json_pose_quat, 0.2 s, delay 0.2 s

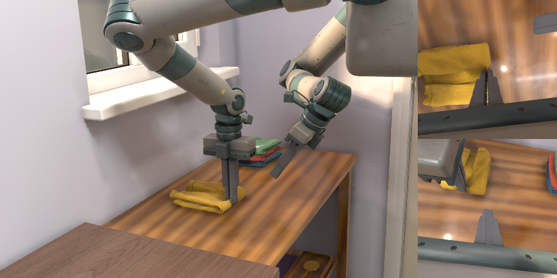R 342 -76 855, 56 0 -83, 0 -100 0, 0. L 433 8 801, 0 0 -100, -100 0 0, 4. Base. Camera -99 1024 1285, 48 -83 -27, -87 -49 -5
{"right": {"position": [0.342, -0.076, 0.855], "rotation": [0.002, -0.956, -0.002, -0.294], "gripper": 0.000}, "left": {"position": [0.433, 0.008, 0.801], "rotation": [0.000, -0.708, 0.707, -0.002], "gripper": 0.004}, "base": [0.000, 0.000, 0.000]}

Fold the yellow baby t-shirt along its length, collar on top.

{"left": {"position": [0.435, 0.009, 0.812], "rotation": [0.000, -0.707, 0.707, -0.001], "gripper": 0.006}}
